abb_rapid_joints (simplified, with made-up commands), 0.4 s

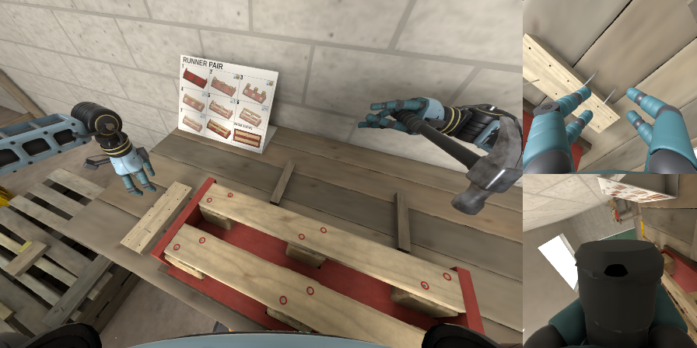R joints 89 70 -99 74 7 74 -82, 542 -278 259, 22 98 3, -31 10 -95, 0, tips 18 29 122, 19 43 140, -19 13 140, -19 -11 139. L joints 103 67 -113 97 -86 79 52, 479 355 53, 0 0 -100, 92 39 0, 46, tips 18 30 131, 19 -33 131, -19 -33 131, -19 33 131. Torso joints 633. Base. Head 0 50. Camera 131 -1 516, 63 0 -77, 0 -100 0
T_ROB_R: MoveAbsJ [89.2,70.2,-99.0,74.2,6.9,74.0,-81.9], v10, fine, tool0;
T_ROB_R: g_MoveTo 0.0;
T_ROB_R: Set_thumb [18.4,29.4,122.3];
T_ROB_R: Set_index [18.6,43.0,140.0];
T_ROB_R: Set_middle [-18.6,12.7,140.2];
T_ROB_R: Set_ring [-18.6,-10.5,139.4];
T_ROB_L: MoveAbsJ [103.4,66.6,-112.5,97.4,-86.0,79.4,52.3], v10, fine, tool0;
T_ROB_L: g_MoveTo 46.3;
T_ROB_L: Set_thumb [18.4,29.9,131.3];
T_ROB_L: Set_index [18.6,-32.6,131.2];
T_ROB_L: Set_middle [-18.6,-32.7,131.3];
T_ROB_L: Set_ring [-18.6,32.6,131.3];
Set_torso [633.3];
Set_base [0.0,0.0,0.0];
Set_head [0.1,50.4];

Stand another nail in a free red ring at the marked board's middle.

T_ROB_R: MoveAbsJ [90.0,70.4,-99.4,74.5,6.0,73.7,-79.1], v10, fine, tool0;
T_ROB_R: Set_thumb [18.4,55.0,92.1];
T_ROB_R: Set_index [18.6,-4.1,135.7];
T_ROB_R: Set_middle [-20.6,5.7,139.2];
T_ROB_R: Set_ring [-18.6,-10.0,139.4];
T_ROB_L: MoveAbsJ [105.0,64.8,-115.5,98.8,-89.9,78.9,31.0], v30, fine, tool0;
T_ROB_L: g_MoveTo 17.6;
T_ROB_L: Set_thumb [18.4,16.4,131.3];
T_ROB_L: Set_index [18.6,-17.2,131.2];
T_ROB_L: Set_middle [-18.6,-16.9,131.3];
T_ROB_L: Set_ring [-18.6,16.7,131.3];
Set_base [0.0,0.1,0.0];
Set_head [0.0,50.4];
